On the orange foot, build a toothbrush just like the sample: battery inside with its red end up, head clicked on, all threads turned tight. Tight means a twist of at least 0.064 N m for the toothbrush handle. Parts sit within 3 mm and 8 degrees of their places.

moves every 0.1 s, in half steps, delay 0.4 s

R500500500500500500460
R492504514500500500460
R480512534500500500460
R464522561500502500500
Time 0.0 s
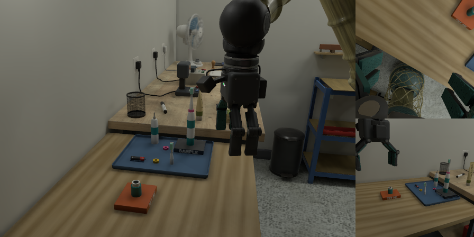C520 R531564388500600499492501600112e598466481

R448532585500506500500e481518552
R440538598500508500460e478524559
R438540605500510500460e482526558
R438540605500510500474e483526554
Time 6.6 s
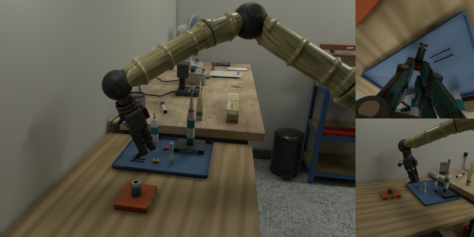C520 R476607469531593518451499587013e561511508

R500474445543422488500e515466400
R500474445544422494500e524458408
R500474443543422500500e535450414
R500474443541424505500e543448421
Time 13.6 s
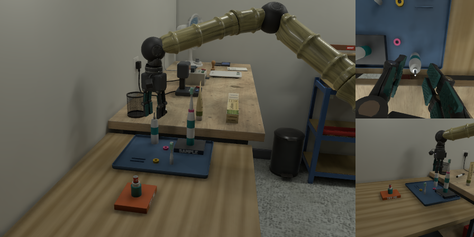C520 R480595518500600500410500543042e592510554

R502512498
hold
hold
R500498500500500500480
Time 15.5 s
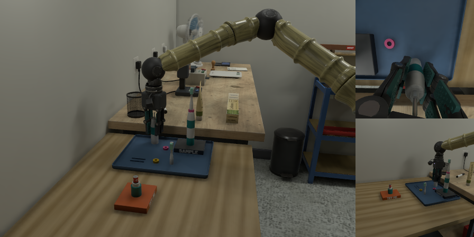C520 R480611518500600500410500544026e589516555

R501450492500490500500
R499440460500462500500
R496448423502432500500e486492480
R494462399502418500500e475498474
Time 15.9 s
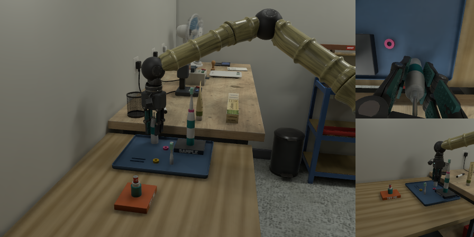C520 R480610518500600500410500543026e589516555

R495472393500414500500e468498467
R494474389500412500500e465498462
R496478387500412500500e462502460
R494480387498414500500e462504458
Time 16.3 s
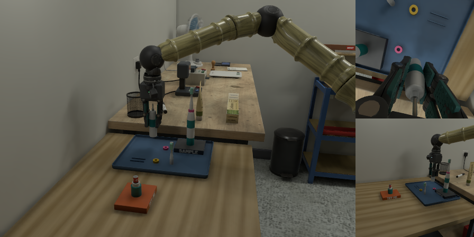C520 R479599507500600500400500509026e588513553

R494480389498414498500e461504454
R494478389500412500500e459506451
R494478387500412500500e458506449
R494478387500412500500e460506444
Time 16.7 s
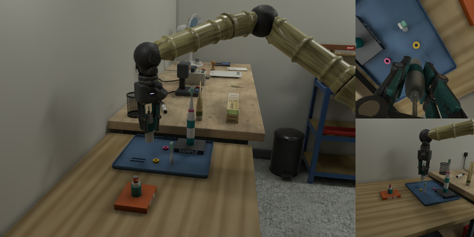C520 R478594486500600501412500453026e581512545

R494480389500412500500e459508442
R495484391500414500500e459512440
R493486394498416500500
R494496401498422500500
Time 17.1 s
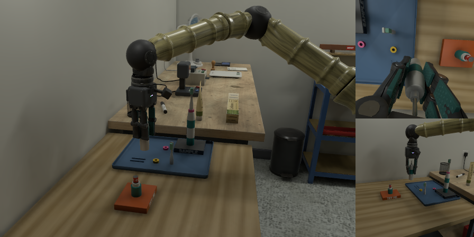C520 R476589458500600501468501405026e572513533

R497508417500432500500
R499520449500456500500
R499526482500480500500
R500516500e495516505
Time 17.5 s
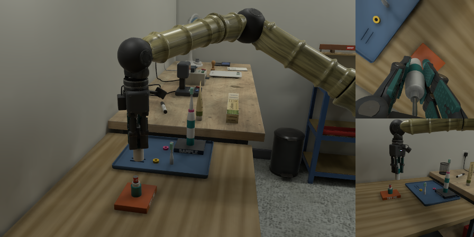C520 R475586435500600500531500405026e562515520

R500506502e497512507
Re498504502
R500500498500500500500
hold
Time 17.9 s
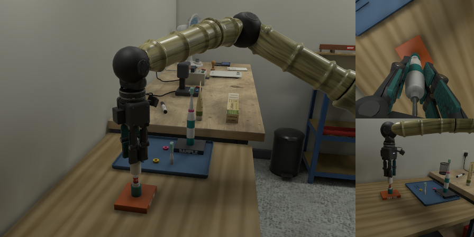C520 R474591426500600501557501417026e558518512

hold
R502510500
R502522500
R500528500
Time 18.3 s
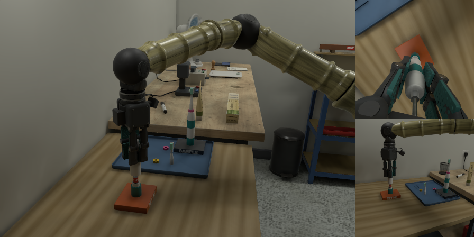C520 R474591426500600500556500417026e557520513

R500528500
R500522500
R500514500500504500500
R502506498500528500500
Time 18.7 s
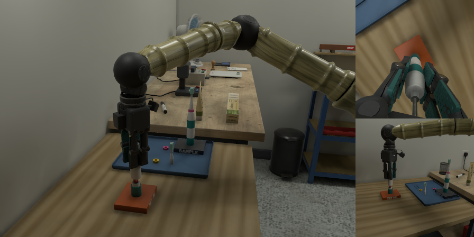C520 R474594426500600500556500417026e557520513

R502504500500556500500
R502504500500582500500e506482489
R502504500500600500500
R502502500500610500500
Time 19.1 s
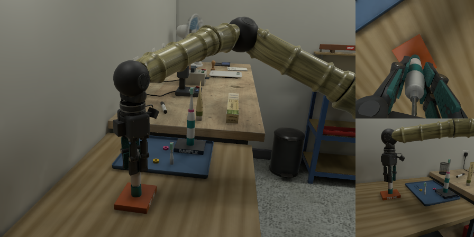C520 R474598426500600500555500417027e556522513

R502502500500610500500e511468480
R502502500500610500500
R502502500500610500500e512466476
R502502500500608500500
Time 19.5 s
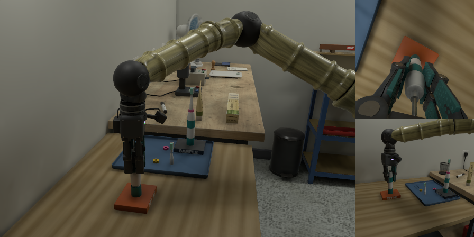C520 R474599426500600500492500400027e557518510

R502502500500608500500e513466471
R502502500502610500500
R502502500502614500500
R502502500502614500500e517462458
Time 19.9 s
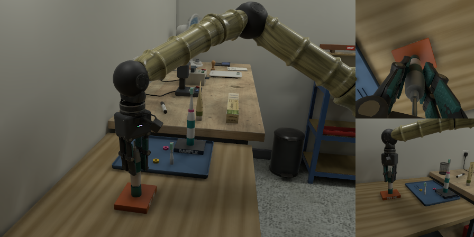C520 R474599426500600500421500438026e560510506

R502502500502614500500
R502502500502614500500
R502502500502614500500e517464448
R502502500502612498500
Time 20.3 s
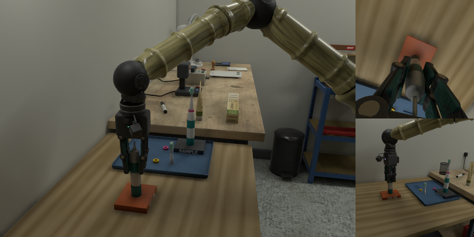C520 R474599426500600499402500518026e563502498

R502502500500612498500
R502502500502614500500
R502502500502614500500e522472429
R502502500502614500500
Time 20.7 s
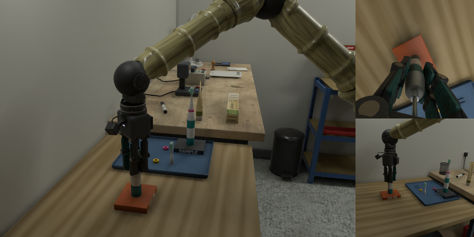C520 R474599426500600499440501580026e567494488

R502502502502614498500
R502502502502614498500e520484421
R502502502504614497500
R502502502504614497500e518494418
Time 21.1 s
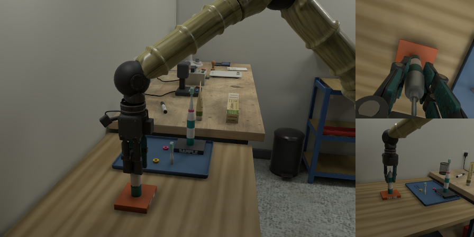C520 R474599426499600498531502595026e571487475

R502502502504614497500
R502502502504602497500
R502502502504582497500
R503500504502554500500
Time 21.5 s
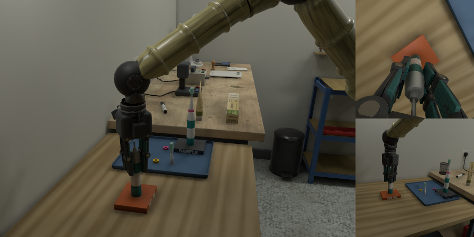C520 R474599425499600498593501538026e576484458

R503500504502522500500
hold
hold
R502500502502498498516
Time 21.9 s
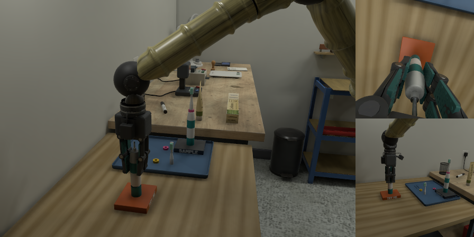C520 R474599425499600499595500470026e579484443

hold
hold
R502500500
R502500498500494500500
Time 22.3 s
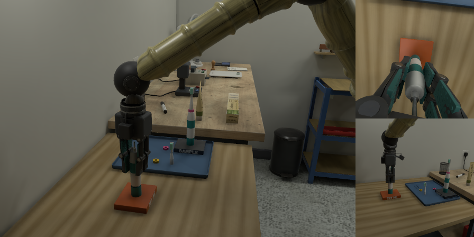C520 R474599425499600499593501464026e580484440

R500500498500470500500e493498528
R498500498500440500500
R498502500500412500500
R500500500500396500500
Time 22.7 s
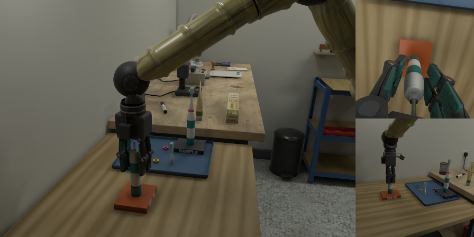C520 R474599426500600500594500465043e580484440

R502498500498390500500
R500498500498388498500e478510583
R500500500500388498500
R500502498500388500500
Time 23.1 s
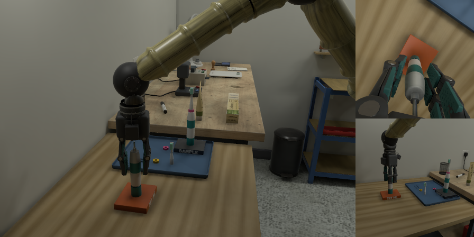C520 R474600425500600500599500516043e577484449

R502500498498388500500e479520575
R500498500498388500500
R498500502500388500500
R500500498500388500500e479532565
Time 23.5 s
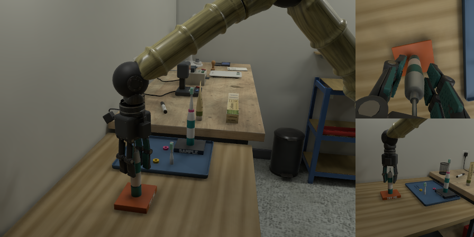C520 R474599426500600500554500584043e573485465

R501498496500388500500
R502500500500388500500
R500500500500388500500e481538554
R500500500500388498500
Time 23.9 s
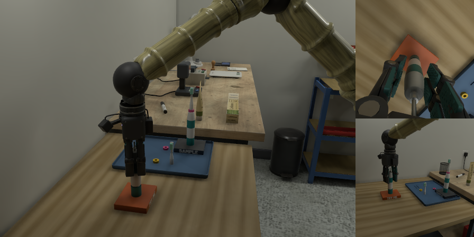C520 R474599426500600500472500596043e569490480

R500500500498388498500
R502500498498388500500e483538544
R502500498500390500500
R500500500500390500500e484540535
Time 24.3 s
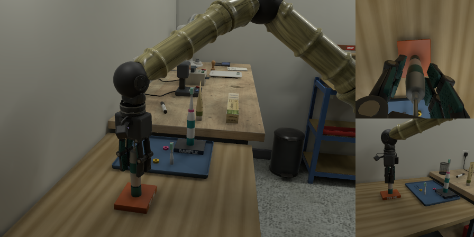C520 R474599425500600500409500542043e565498493

R500500500500390500500
R500500500500392500500
R502500498500394500500e487536527
R502500498500394500500
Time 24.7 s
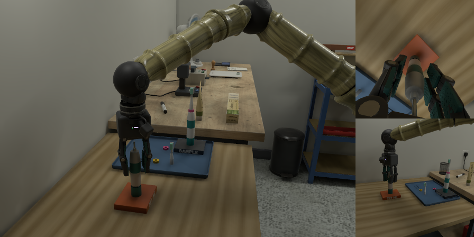C520 R474599426500600500404500471043e561506502

R500500500500408500500
R500500500500426500480e493524516
R502500498500456500500
hold
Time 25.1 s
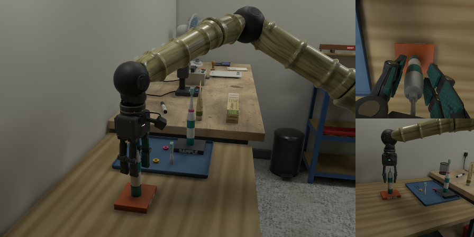C520 R474599425500600500466500406043e559514508

hold
R502498498500504500500
R502498498500526500495
R502498498500554500500
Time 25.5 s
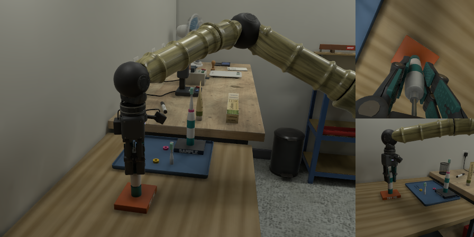C520 R474599426500600500510500400027e557519511

R502500498500580500500e508480486
R502500498500598500500
R502500498498606500500
R502500498500606500500e512466476
